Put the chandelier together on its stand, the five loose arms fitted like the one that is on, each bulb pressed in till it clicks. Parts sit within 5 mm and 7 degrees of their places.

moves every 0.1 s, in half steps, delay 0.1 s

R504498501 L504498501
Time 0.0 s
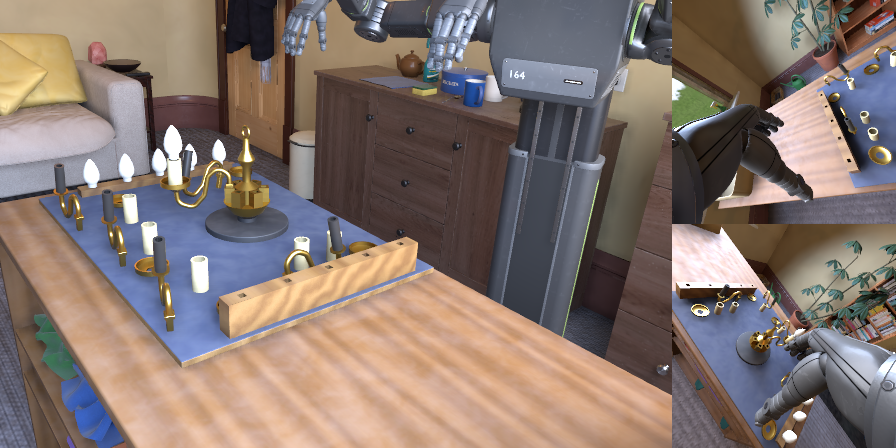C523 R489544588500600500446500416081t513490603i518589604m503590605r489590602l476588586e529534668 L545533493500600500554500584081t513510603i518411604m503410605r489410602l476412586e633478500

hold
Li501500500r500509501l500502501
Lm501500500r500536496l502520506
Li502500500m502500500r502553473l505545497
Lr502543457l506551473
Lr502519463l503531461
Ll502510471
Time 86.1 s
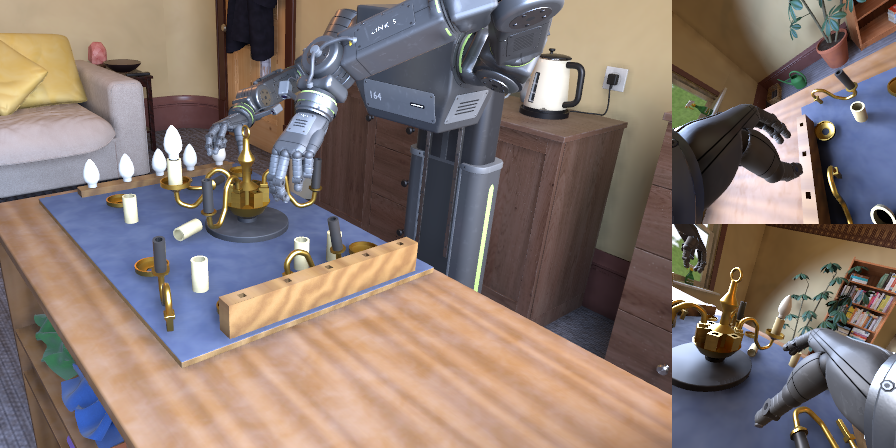C523 R444603575504580441441454433081t512489603i519587605m506590605r491534555l482533550e490568682 L486580467500600500545500589036t513485605i520436606m505436605r492466556l482467550e564505470

R470512522518542481500
R469510524519546479500
R470510525519546479500
R472508526518546481500
R473508525518546481500
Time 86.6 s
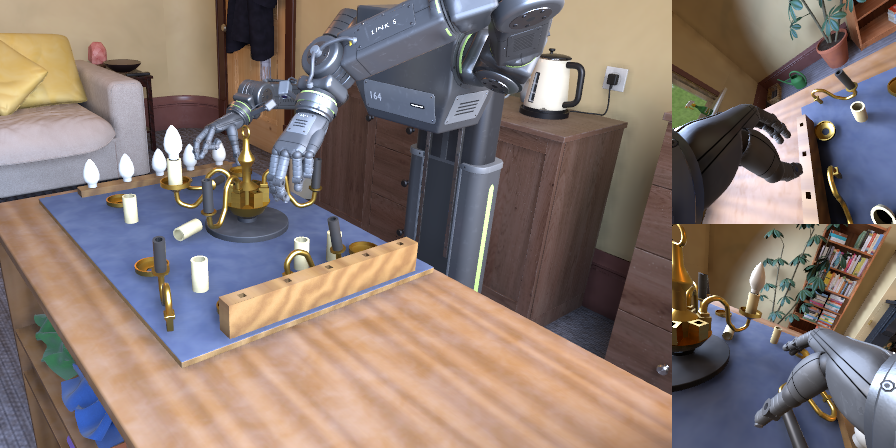C523 R438606580501587450419471449081t512489603i519587605m506590605r491534555l482533550e499584675 L486580467500600500545500589036t513485605i520436606m505436605r492466556l482467550e564505470

R475508526518546481500
R476508524519548482500
R479506524518546484500e475528467
R479506524518546484500e455506483
R477506526518546484500e436480501
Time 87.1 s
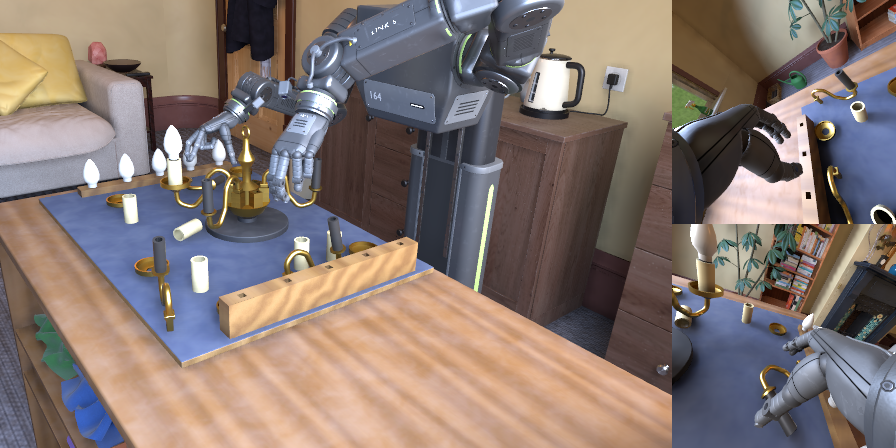C523 R433608585498592461404488475081t512489603i519587605m506590605r491534555l482533550e499593668 L486580467500600500545500589036t513485605i520436606m505436605r492466556l482467550e564505470

R477508526519546482500e420462508
R477510526518546484500e400432521
R477514523518546484500e370380533
R481522518517542485500e357348530
R486532512513532490500e376362512
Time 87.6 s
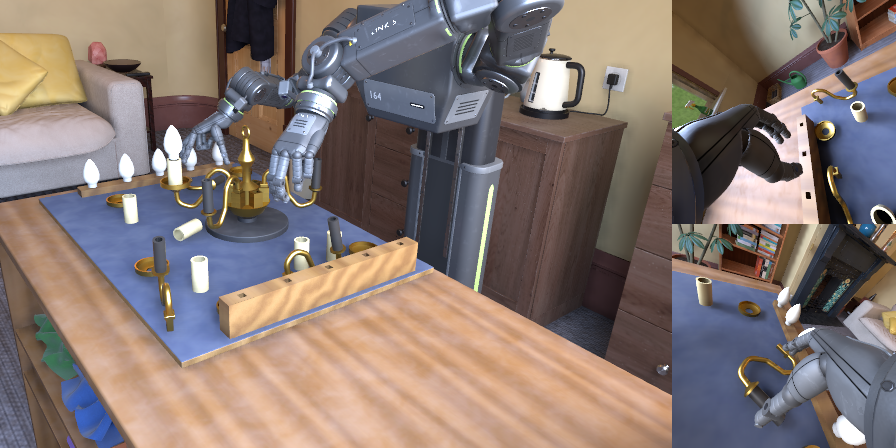C523 R428610589499596472400500502081t512489603i519587605m506590605r491534555l482533550e483584670 L486580467500600500545500589036t513485605i520436606m505436605r492466556l482467550e564505469

R489534507509522492500e411402496
R495524503
hold
hold
hold
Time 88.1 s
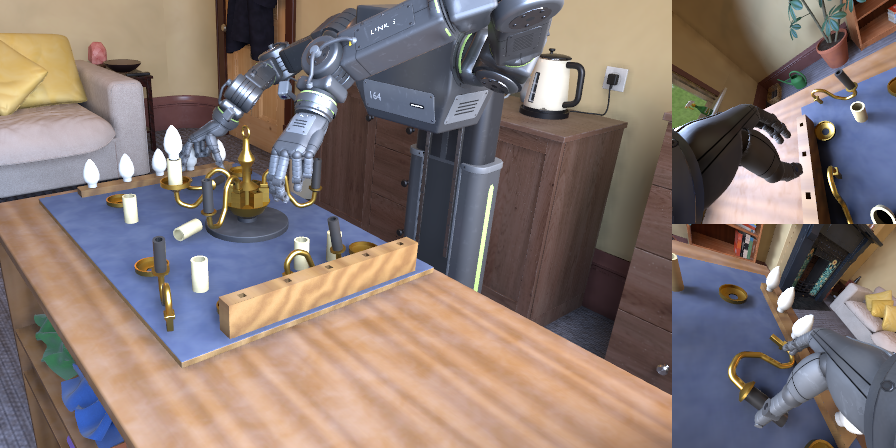C523 R426616591501598478402505518081t512489603i519587605m506590605r491534555l482533550e466565671 L486580467500600500545500589036t513485605i520436606m505436605r492466556l482467550e564505470

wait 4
R503498500
hold
hold
R504516495e485490493
R503530492e476482489
R503536492e475486486
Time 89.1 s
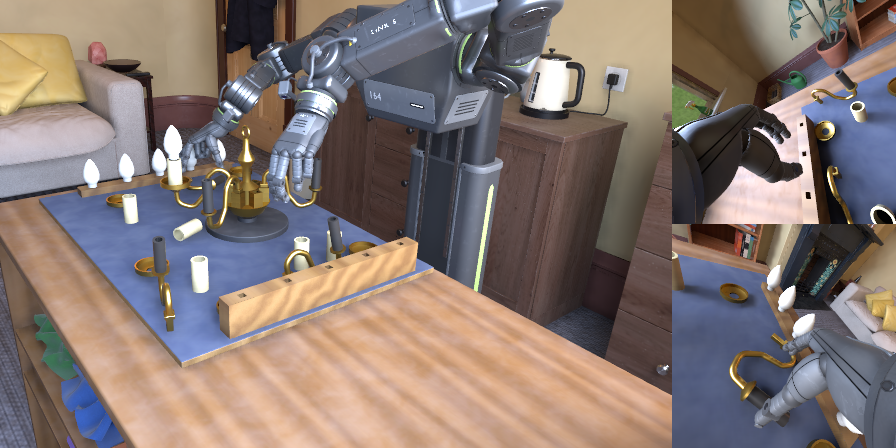C523 R426616591501597478402505517081t512489603i519587605m506590605r491534555l482533550e465565671 L486580467500600500545500589036t513485605i520436606m505436605r492466556l482467550e564505470

R502532494t500503501i500497500m500497500e483494486
R504524495t500505501i500495500m500495500e490502490
R502516497i501497500m500495500
Rt500504501i501500499m500495500
R503504500t500506500i500506498m500495500
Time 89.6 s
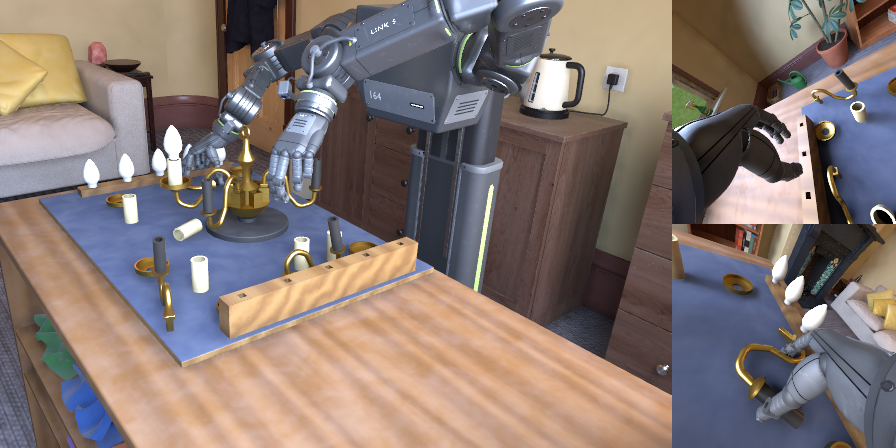C523 R426623589501598478402505518076t513494604i520581607m506585605r491534555l482533550e462563669 L486580467500600500545500589036t513485605i520436606m505436605r492466556l482467550e564505470

Rm500495500
Rt500501500i500506498m500499500
Rt500507502i500501500m499495501l500500499
Rt500517502i500495501m499490500r500500498l500500498
Rt501524501i500492502m499486500l501500498
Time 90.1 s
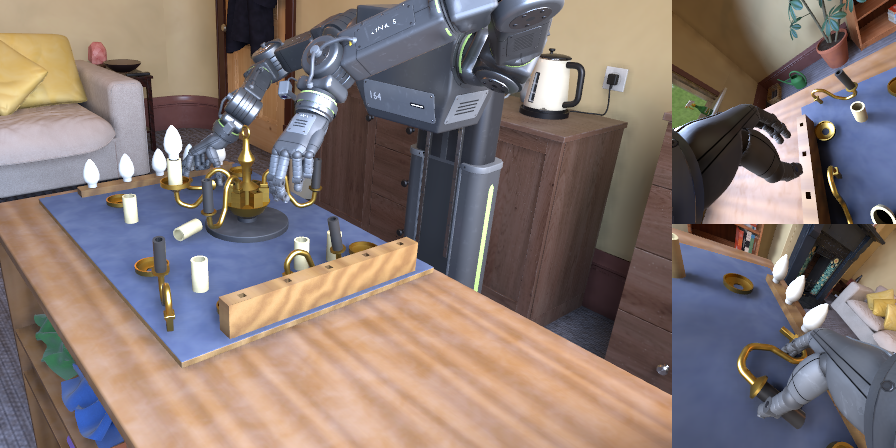C523 R426623589501598478402505517073t513497605i519583606m506583605r491534555l482533550e462564668 L486580467500600500545500589036t513485605i520436606m505436605r492466556l482467550e564505470

Ri500492502r500500497l501500498
Rt500521500i500491501m500485499l501501498e495496496
R502498501r500500498e490486497
R502488501r500500498l500500498e479466494
R503474500i499493501r500500498l500500498e469442494
R503460500e460416489
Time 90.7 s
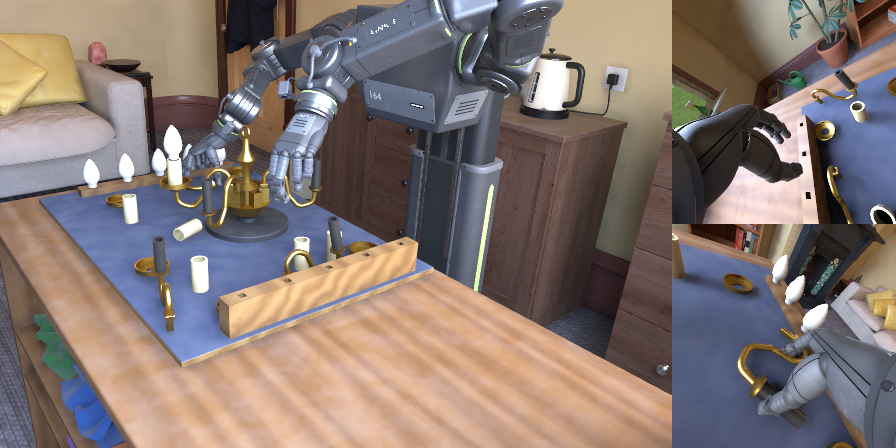C523 R426623589501597478402505517070t513498605i520580607m506581605r492534551l482534546e461561668 L486580467500600500545500589036t513485605i520436606m505436605r492466556l482467550e564505470

R502452501t501524501i499495501m500488500r500501498l500500498e458400485
R502462501e468420485
Re483454489
Re492482494
Rt501523500i500494501r500501499l500501499e498496496
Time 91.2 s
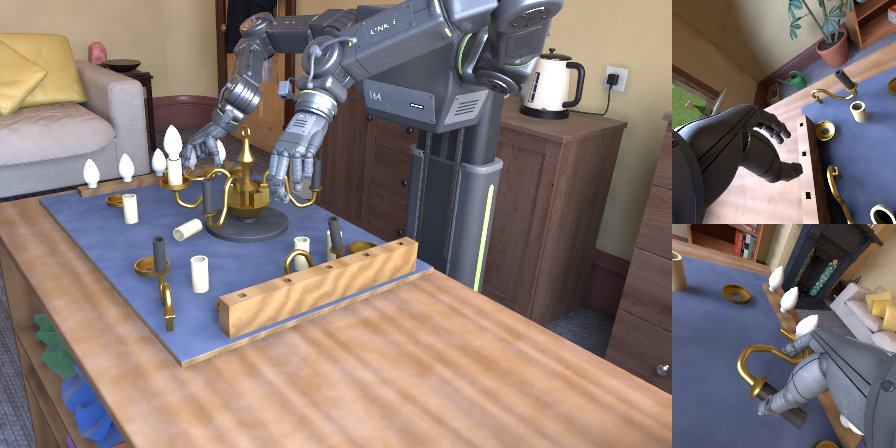C523 R426616589501598478402505518070t513498605i519581607m506581605r492534549l482534544e454546666 L486580467500600500545500589036t513485605i520436606m505436605r492466556l482467550e564505470

Re500502497
Re500500500
Re500500500
Rm500487499r500501499l500501500e500500500
Re500502500
Re501504498
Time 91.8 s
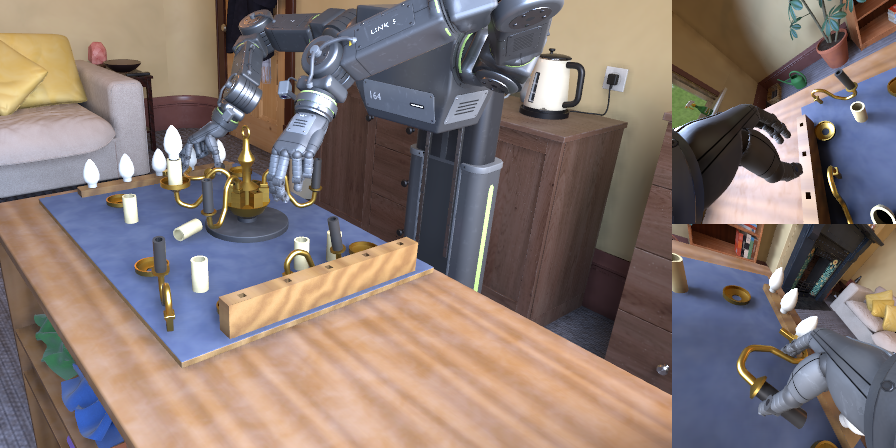C523 R426616589501598478402505517070t513498605i520581607m506581605r492535547l482535543e454545666 L486580467500600500545500589036t513485605i520436606m505436605r492466556l482467550e564505470

Re500502500
Re502502501
R503496502 L503498500
R502488501e500488500 L503490500e498492499
R502472501e500474500 L503474500e498476499
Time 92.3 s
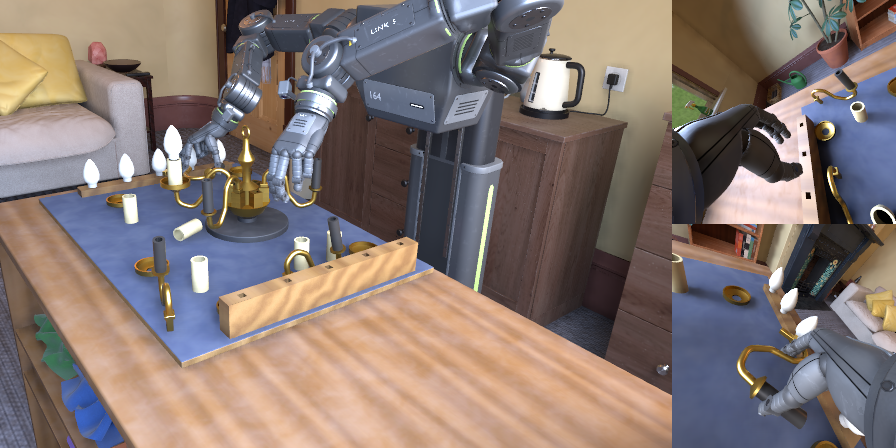C523 R426616589501597478402505517070t513498605i520580607m506581605r492536547l481535543e454545666 L486580467500600500545500589036t513485605i520436606m505436605r492466556l482467550e564505470

R502452501e498454499 L503454500e500456500
R503436502e485406486 L504438501e502444501
R503428502e480384480 L504430501e502440501
R503430502e484394482 L503432500e502440501
R504436501e492420491 L503438500e500444500
